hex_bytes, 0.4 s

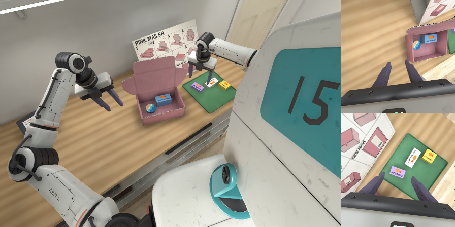R 183 642 659, 10 98 18, 88 0 -47, 96. L -234 582 416, 24 97 8, 92 -26 30, 50. Base. Camera 744, 2 84 54, 100 -3 0

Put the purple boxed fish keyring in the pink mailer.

7EF82DAF77F78008244BD8008008008008008009B5800800800
